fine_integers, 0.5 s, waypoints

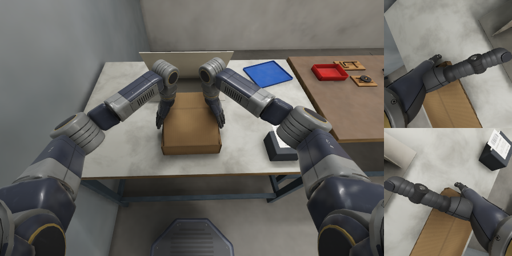R 581 -46 893, 9 56 -83, -8 -82 -56, 96, tips 122 1 31, 27 143 97, 6 155 100, -18 145 97, -41 125 82. L 582 63 887, 13 -56 -82, 14 -81 57, 96, tips 122 -2 32, 27 -143 97, 4 -153 102, -17 -145 97, -34 -128 78. Base. Head 0 55. Camera 107 0 1461, 57 0 -82, 0 -100 0
58126,-4564,89329,-25425,1382,-781,9600,12170,109,3136,2654,14318,9667,616,15511,9955,-1784,14477,9726,-4140,12513,8236,58205,6309,88735,25228,2272,1069,9600,12238,-227,3235,2701,-14326,9681,442,-15320,10198,-1741,-14459,9690,-3392,-12840,7824,0,0,0,-13,9601

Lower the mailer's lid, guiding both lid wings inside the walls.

58276,-4525,89147,-25415,1497,-807,9600,12171,111,3118,2656,14402,9575,416,15311,10155,-1775,14481,9719,-4152,12689,7922,58291,6233,88573,25314,2360,1047,9554,12201,-26,3206,2692,-14344,9619,424,-15303,10259,-1733,-14446,9705,-3963,-12307,8544,15,-5,-1,-25,9593
